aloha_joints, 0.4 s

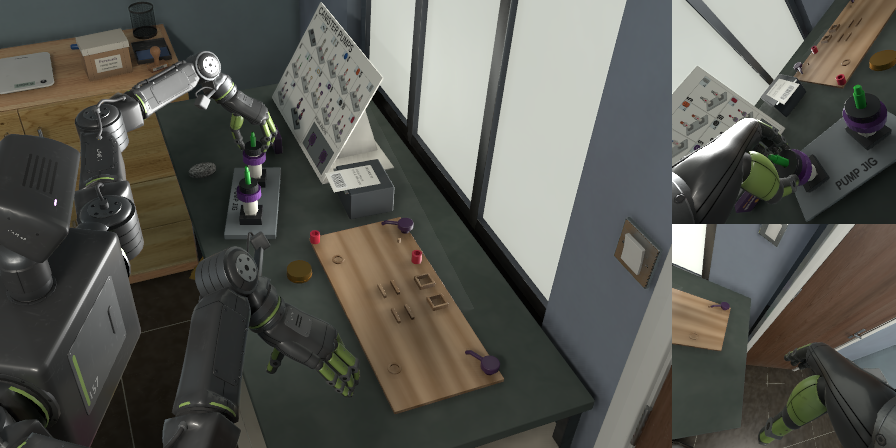R joints 107 19 -76 110 -106 103 -93, 425 -2 281, 0 0 -100, 100 0 0, 96, tips 15 -12 123, 21 106 124, 4 106 125, -13 107 122, -28 104 102. L joints 91 118 -88 59 119 -72 -60, 148 764 125, -1 0 -100, -100 -6 1, 35, tips 16 -23 124, 21 -73 126, 4 -72 125, -12 -67 121, -28 -69 109. Torso joints 416. Base. Camera 565 -705 1183, -11 75 -65, 99 15 0
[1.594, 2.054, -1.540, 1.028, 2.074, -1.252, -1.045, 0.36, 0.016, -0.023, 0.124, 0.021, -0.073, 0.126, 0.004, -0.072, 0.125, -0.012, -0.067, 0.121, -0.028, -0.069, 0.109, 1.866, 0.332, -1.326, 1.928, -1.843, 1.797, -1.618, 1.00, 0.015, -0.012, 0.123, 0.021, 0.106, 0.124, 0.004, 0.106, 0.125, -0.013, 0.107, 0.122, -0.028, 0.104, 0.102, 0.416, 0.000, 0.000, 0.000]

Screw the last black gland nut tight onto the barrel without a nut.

[1.623, 1.852, -1.530, 0.649, 2.119, -1.588, -1.517, 0.35, 0.016, -0.022, 0.124, 0.021, -0.074, 0.126, 0.004, -0.073, 0.125, -0.012, -0.068, 0.121, -0.028, -0.070, 0.109, 1.866, 0.333, -1.325, 1.929, -1.842, 1.798, -1.618, 1.00, 0.015, -0.012, 0.123, 0.021, 0.106, 0.124, 0.004, 0.106, 0.125, -0.013, 0.107, 0.122, -0.028, 0.104, 0.102, 0.416, 0.000, 0.000, 0.000]
